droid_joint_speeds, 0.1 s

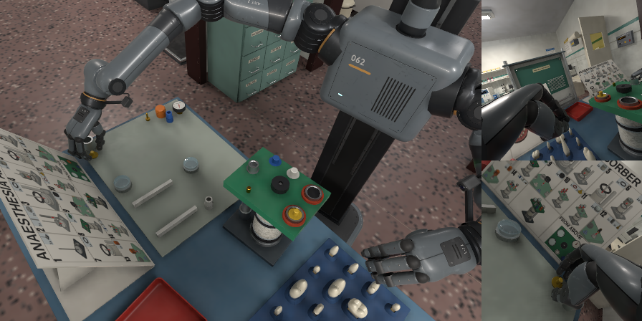R joints 72 84 -97 71 122 -27 -18, 634 -558 26, 4 0 -100, 99 9 4, 26, tips 17 25 123, 25 68 125, 6 68 125, -13 40 66. L joints 11 43 7 135 66 -68 22, 529 177 235, 23 -53 -82, -84 32 -44, 0, tips 16 -38 123, 24 -49 124, 6 -50 124, -13 -51 121. Torso joints 610. Base. Camera 849 101 723, -53 -35 -77, -62 78 7

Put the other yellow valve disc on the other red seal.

[0.00, 0.00, 0.00, 0.00, 0.00, 0.00, 0.00, 0.83, 0.000, 0.000, 0.000, 0.000, 0.000, 0.000, 0.000, 0.000, 0.000, 0.000, 0.000, 0.000, 0.00, 0.00, 0.00, 0.00, 0.00, 0.00, 0.00, 1.00, 0.000, 0.000, 0.000, 0.000, 0.000, 0.000, 0.000, 0.000, 0.000, 0.000, 0.000, 0.000, 0.000, 0.000, 0.000, 0.00]
